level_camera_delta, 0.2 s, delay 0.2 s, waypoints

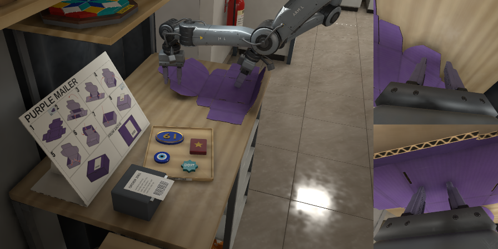R 236 753 1379, -32 94 10, -29 0 -96, 50. L -47 699 1282, 3 100 -1, -99 3 13, 42. Base. Camera 771, 1 58 81, 100 -1 0

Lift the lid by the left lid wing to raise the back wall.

R500510501500501500501 L501518500501501500500 B500500500
